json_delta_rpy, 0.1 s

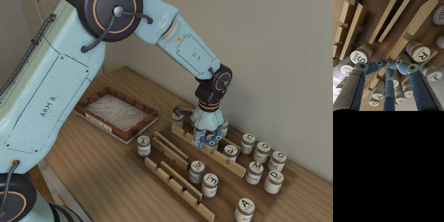R 511 -81 97, 1 0 -100, 100 8 1, 4, tips 0 -13 146, 5 7 143, -6 7 143. Base. Camera 26 -410 678, 54 57 -62, 73 -69 1

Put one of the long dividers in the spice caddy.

{"arm": {"position": {"x": 0.0, "y": 21.1, "z": 8.2}, "rotation": {"roll": 0.1, "pitch": 0.5, "yaw": 0.5}, "grip": 0.14}}
